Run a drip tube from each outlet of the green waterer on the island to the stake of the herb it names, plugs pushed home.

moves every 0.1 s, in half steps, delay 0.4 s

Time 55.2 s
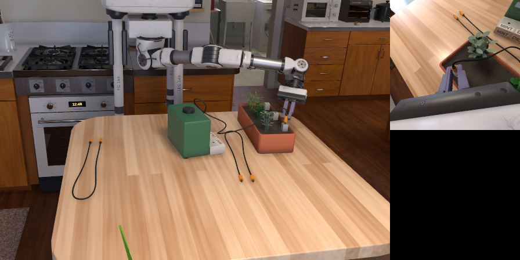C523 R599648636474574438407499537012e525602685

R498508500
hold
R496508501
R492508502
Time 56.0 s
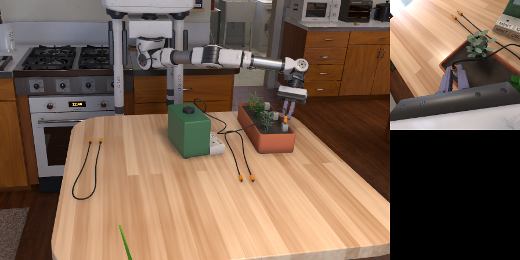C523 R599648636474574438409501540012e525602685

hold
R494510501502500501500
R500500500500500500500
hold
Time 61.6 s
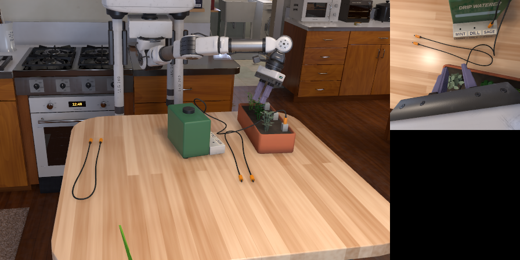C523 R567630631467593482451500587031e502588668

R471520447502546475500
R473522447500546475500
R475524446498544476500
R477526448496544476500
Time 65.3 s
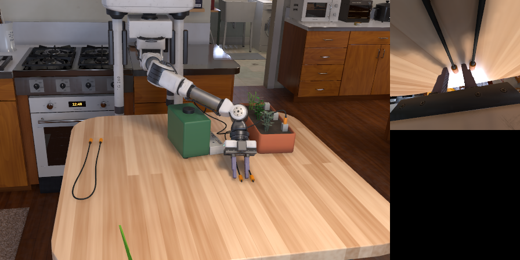C523 R549677565504576436600500506031e472613649

hold
hold
hold
hold
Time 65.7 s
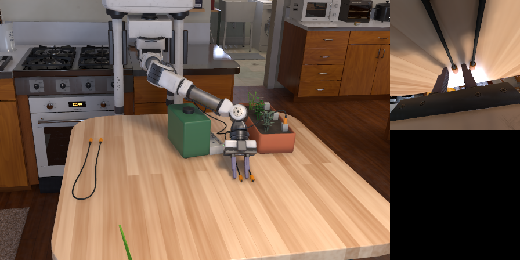C523 R549677565504576435600500506031e471613649

hold
hold
R492508502507494502500
R491500506511486502500
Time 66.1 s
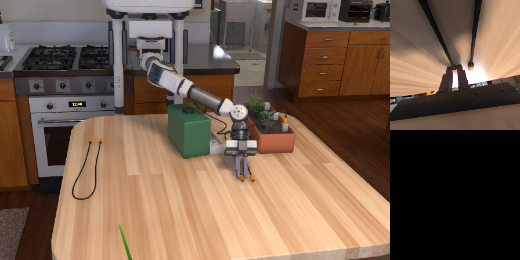C523 R550677566505576435600500506012e472613649

R491490513517476504500
R492480516521468503500
R493472520522464505500
R491472523522464505500
R492472525522462507500
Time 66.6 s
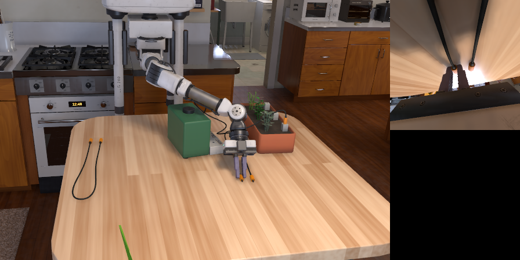C523 R549677566507578438599500511012e469613649

R490472525523462509500
R491472529523462511500
R491472531522460513500
R489472531520460516500
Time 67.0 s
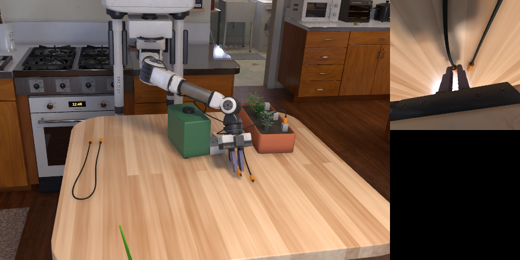C523 R547672570517587453594501535012e463610648

R488474534518458516500
R488474534519458518500
R488474534519458520500
R488476536518456522500
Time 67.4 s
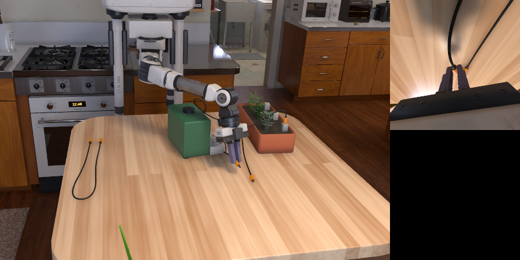C523 R545667576520594473580500559012e462609648

R486478536514456523500
R484480537512456524500
R485482539511456526500
R485484539509454527500
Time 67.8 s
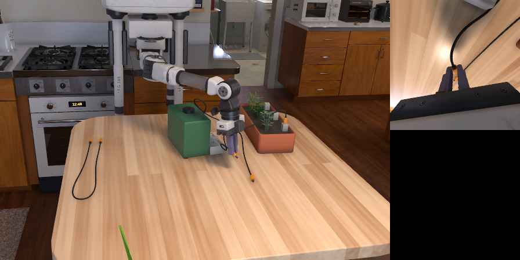C523 R542661583513599491559500581012e467607649

R487486538507454527500
R485488539507456527500
R485490539503456528500
R487492538501454529500
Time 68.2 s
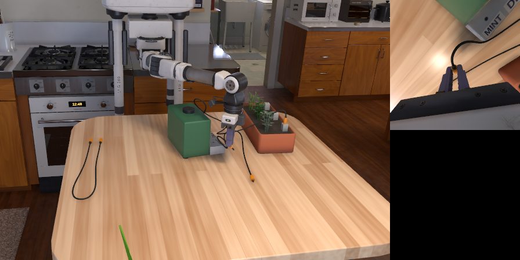C523 R539657591497600501530500595012e473604651

R487494538499454529500
R486496536496456528500
R486498536494456526500
R486502536492458525500
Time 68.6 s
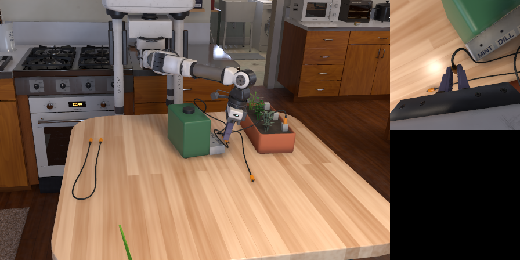C523 R536654599477597499498501600012e475601652

R486504534489458523500
R487506532489458523500
R487506532489458521500
R489508530486458520500
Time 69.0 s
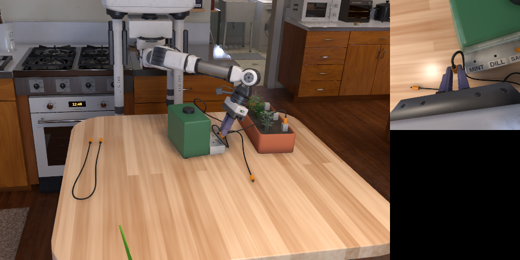C523 R533654607460591485465500594012e474596653

R489510530484458518500
R490512527482458519500
R491512523481460517500
R493510514486468512500
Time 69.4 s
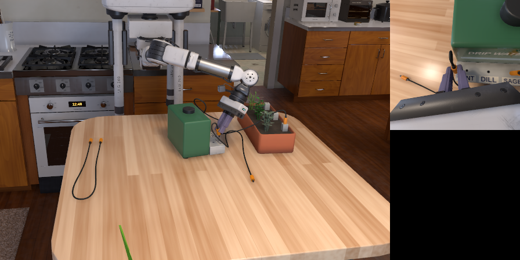C523 R530655613454581463438500579012e470591653

R496508509491480506500
R497506505497490503500
R500502502498496500500
hold
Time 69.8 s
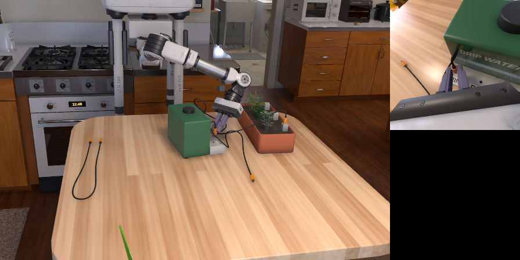C523 R528657619459568440417500556012e467585655

hold
R501514496
R501524494
R499524496
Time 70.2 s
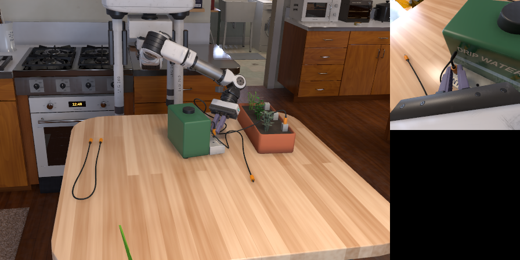C523 R527658620463564433412499548012e466584655

R500514498
R500510500
R500512500
R500516500
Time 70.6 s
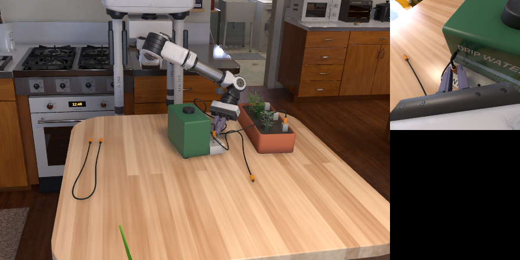C523 R527661619463564433412500548012e467586655

R500516500
R500526500503500497500
R500534500505500497500
R500536498507500496500
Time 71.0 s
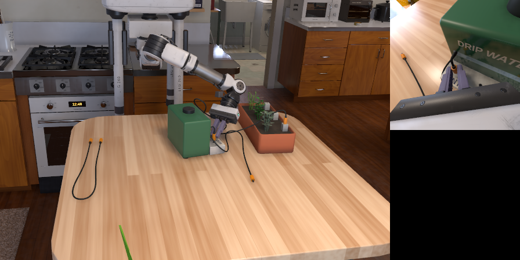C523 R527663619463564433412500548012e467587654

R500542498509498496500
hold
hold
R501522498508500498500
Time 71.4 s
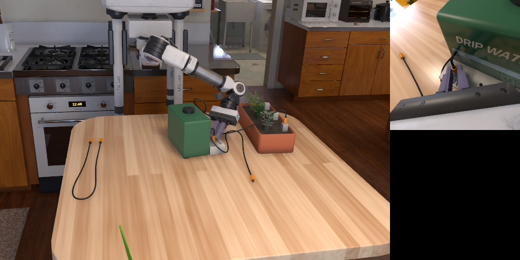C523 R527665619463564432413500548012e468589654

R502510500504500499500
R502502500502498500500
R502496500502498500500
hold
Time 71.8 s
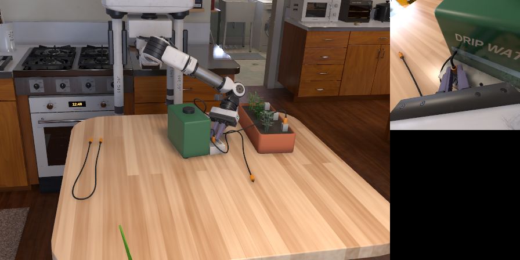C523 R527666619463564432412501548012e468589653

hold
R500500500500500500500
hold
hold
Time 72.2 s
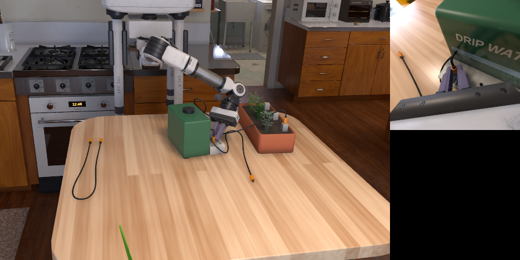C523 R527666619463564433412500548012e468589654

hold
R500500500500500500519
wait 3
R500498502
R509486512
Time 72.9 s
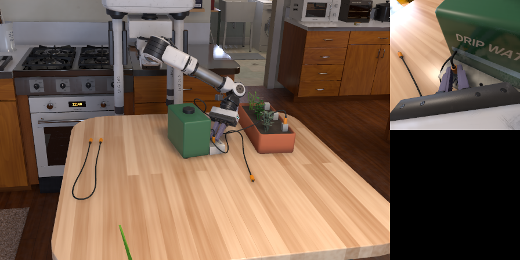C523 R527666619463564433412499548012e468589654

R519468528
R526446541
R530434546
R521422518
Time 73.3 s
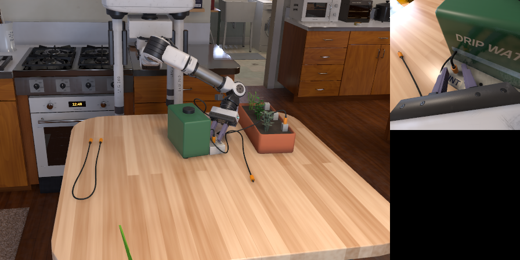C523 R527666620463564433412499548031e468589654

R507416480
R497432453507514494500
R494460450516528488500
R496484450521538485500
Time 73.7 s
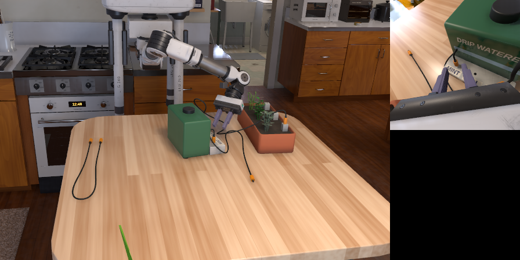C523 R532654628463565433412500548031e470583656

R498492451520540483500
R499494453518540481500
R499496455518540479500
R502498456515540478500
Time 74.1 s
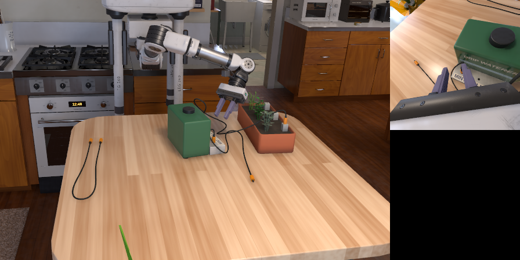C523 R532642619459571443419500559031e468579658

R504500456515540476500
R506502455512540474500
R506504455510540475500
R508506457508542473500
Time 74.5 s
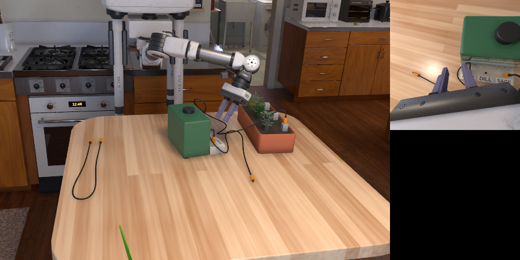C523 R532641610457584468440500580031e471585656

R510508458507542471500
R510508458505542468500
R512508458501544469500
R512510458499544469500
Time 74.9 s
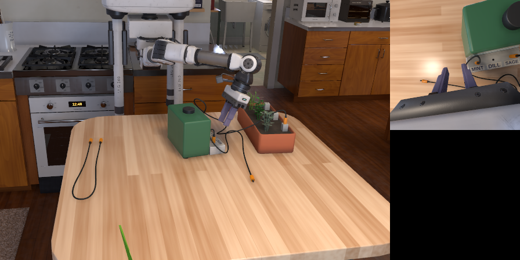C523 R534641600466593488465500594031e475591654

R517512459496544468500
R515514461494544468500
R518514463492544469500
R521516466490542469500
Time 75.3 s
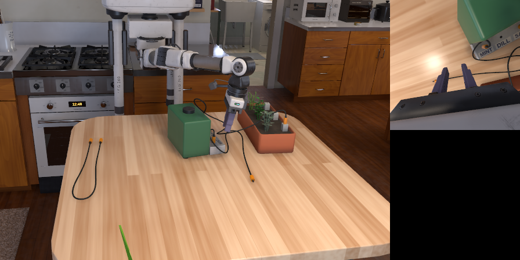C523 R536643592486599500497500600031e479597654

R521518466489542472500
R521518468487542472500
R522518470483542473500
R520520472482540476500
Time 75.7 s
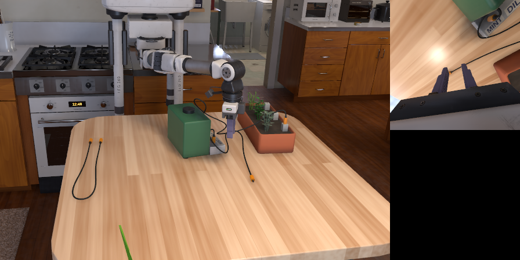C523 R540646584508600497528500596031e476600652

R521520474482540478500
R523522476481538480500
R523522478479536480500
R521522478479536482500
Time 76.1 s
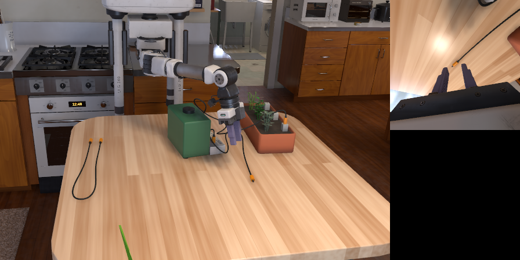C523 R544649577525595483556500583031e466602650

R520520481480536484500
R519522483481534488500
R519524485481532488500
R519524485479532491500
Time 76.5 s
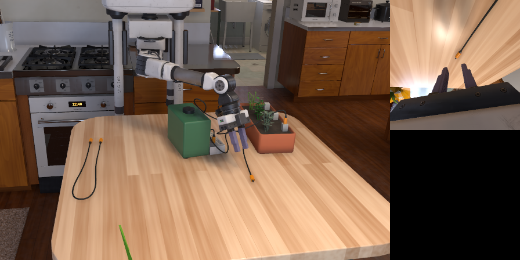C523 R549654572531587463576501565031e459604649

R518524487480532493500
R518524487478530493500
R518528489478530493500
R517534492476534495500
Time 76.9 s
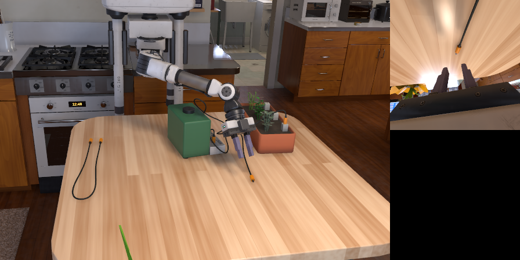C523 R553659569528578444590500544031e460603649

R515538492476536495500
R511536495481526496500
R507530496487516499500
R501520498494508499500
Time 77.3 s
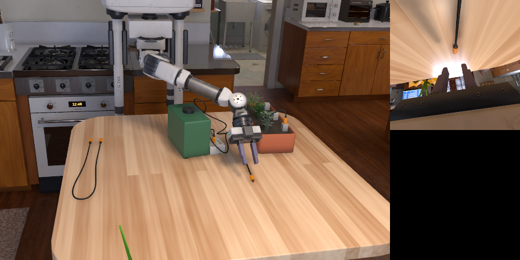C523 R557664566517567428597500524031e467605649

hold
hold
hold
R500506498
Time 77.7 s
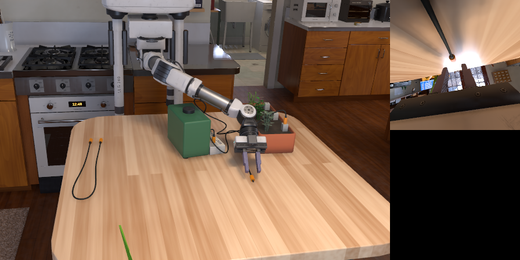C523 R559671565505558419600500507031e477611651

R501512496
R501520498
R500520500
R498520500
R500516500
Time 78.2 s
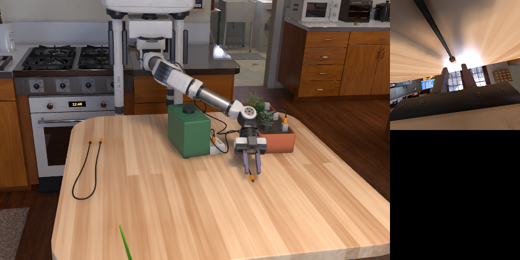C523 R559672565505557418600500506031e478612651

hold
R500504500
hold
R500504500500500502469
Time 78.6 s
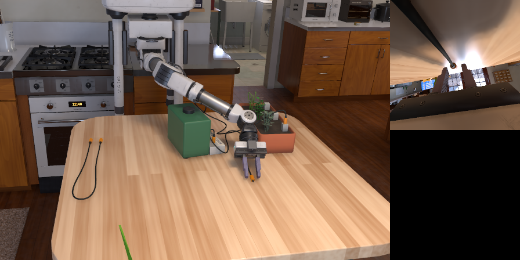C523 R559676565505557418600500506031e479615651

hold
hold
hold
hold
hold
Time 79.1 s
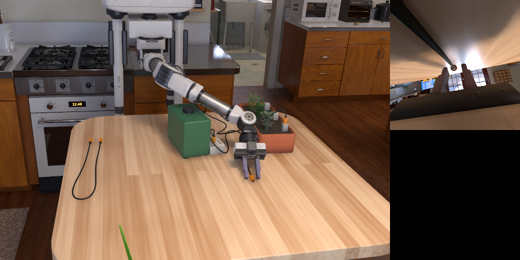C523 R559677565505557418600500506031e479615651

hold
hold
hold
hold
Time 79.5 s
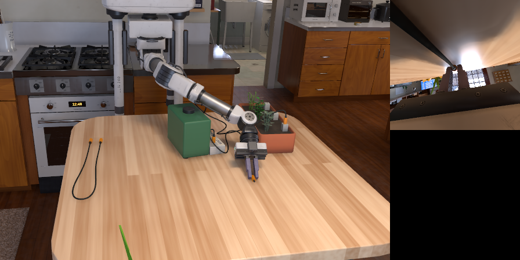C523 R560677565505557418600500507012e480615651

R498480500
R499454502502498500500
R505426511508488500500
R507416521515476501500
R511416528519468502500
R512424534521464503500
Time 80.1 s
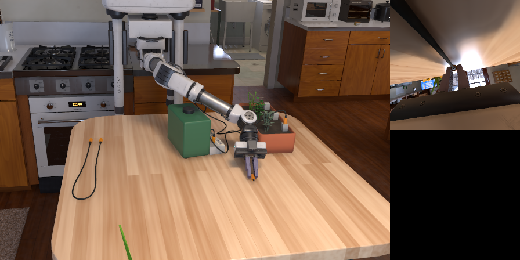C523 R559674565505557418600501506012e479615651

R518430539522464505500
R519434543520464507500
R519440545520464507500
R518446547521464509500
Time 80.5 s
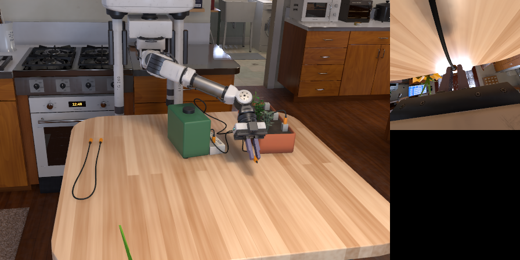C523 R561658570518565427597500524012e471604650

R521450551519464512500
R521452553517462512500
R524456556518460514500
R522458558518460516500
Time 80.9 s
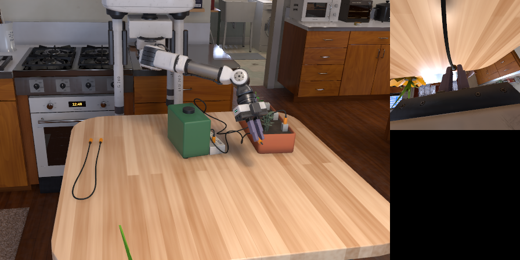C523 R564644579531576443588500548012e464596651

R525462562519458518500
R524464564517458519500
R526468566515458521500
R526470566512456522500
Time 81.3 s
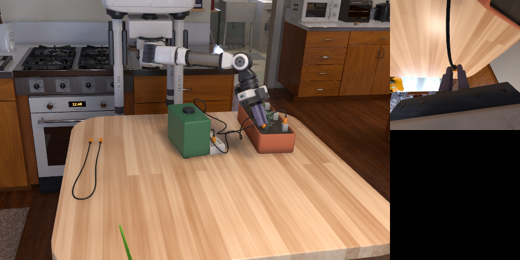C523 R569635591536586463571500571012e465593652

R527474568510456524500
R527478568510456524500
R527482568508456525500
R527486568506456525500
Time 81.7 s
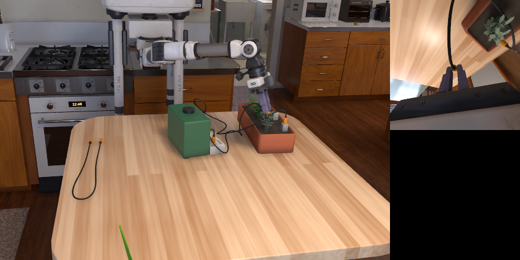C523 R573627605531594484546500589012e474591654

R525488568502458526500
R525492568502458526500
R526496566500456527500
R526500566498456525500
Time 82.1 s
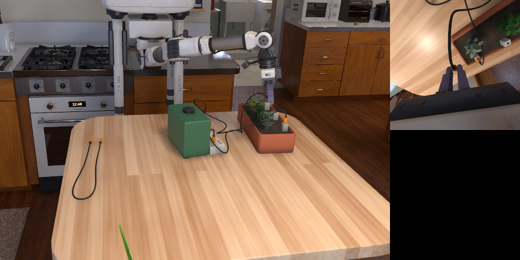C523 R578623619518598497516500599012e489589660

R526502564494458526500
R523506562494458524500
R523510562492456525500
R523514560491456523500
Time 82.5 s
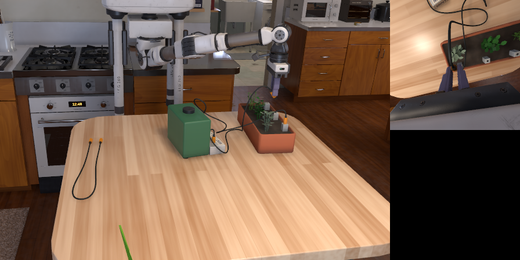C523 R583622633499600500484500599012e504588669

R522516558489458521500
R520520555487458522500
R519526551484458520500
R518530549484458518500
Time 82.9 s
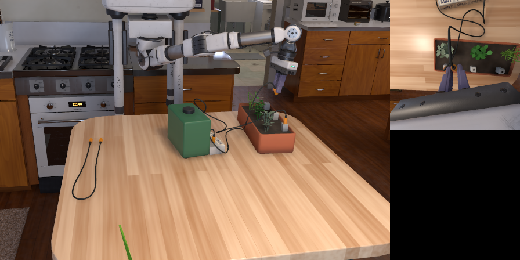C523 R588623647483598491454500589012e514588678

R517534545483458516500
R514540540483456516500
R510548531481456515500
R507552521480460511500
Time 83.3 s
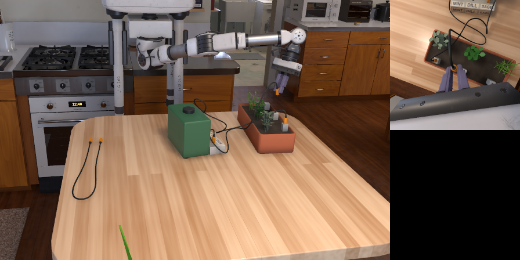C523 R592628658474593474429500571012e518589683

R502548508487474507500
R498540499495486503500
R497524495
R500510498
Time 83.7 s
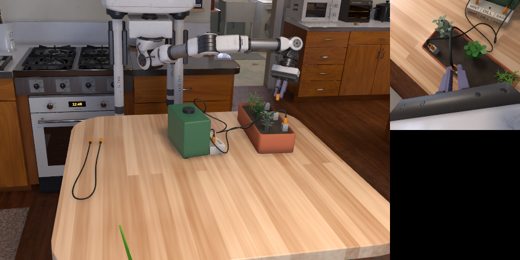C523 R595637666476585453411500546012e519589683

hold
hold
hold
R500510500
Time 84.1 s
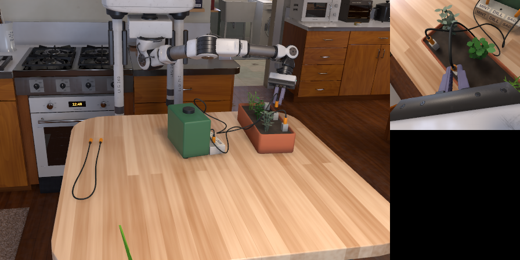C523 R594644666479582447407500537012e518590681

R498522500
R498524500
R500516500
R500514500
R500516502
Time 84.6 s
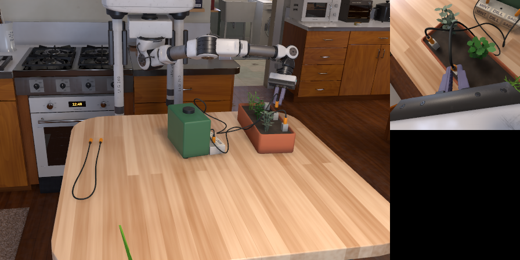C523 R595645666479582447407500537012e518591681

R500526500502500500500
R500536500506500499500
R500540498508500498500
R500546498510498498500
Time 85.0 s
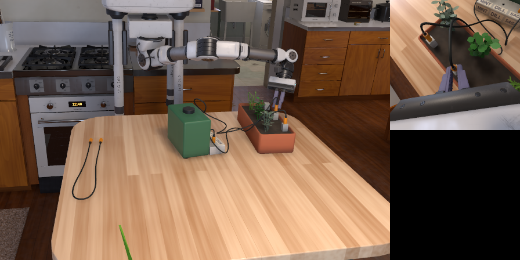C523 R594648666479582447407500537012e518593681

R500544498
R500536498
R500524498504500501500
R500510500501500504500
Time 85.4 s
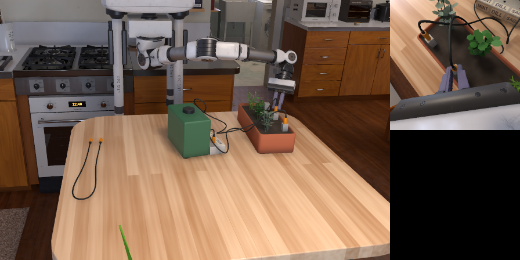C523 R594650666480582447407501537012e518594680

R500502500
R500494500500500502500
hold
hold
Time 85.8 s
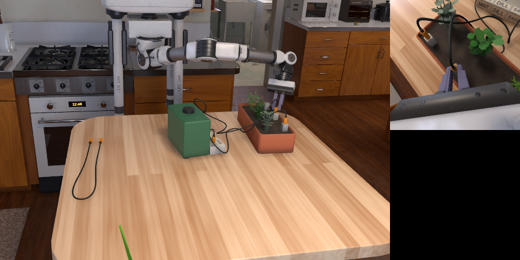C523 R594651666480582447407501537012e518594680

R500500500
hold
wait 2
R500500500500500500519
hold
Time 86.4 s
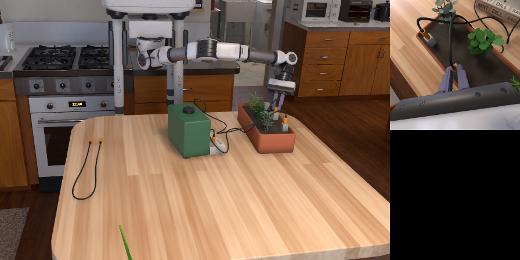C523 R595651666479582447407500537012e519594680

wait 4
R500498502
R505480511
R510458522
R516438533505500497500
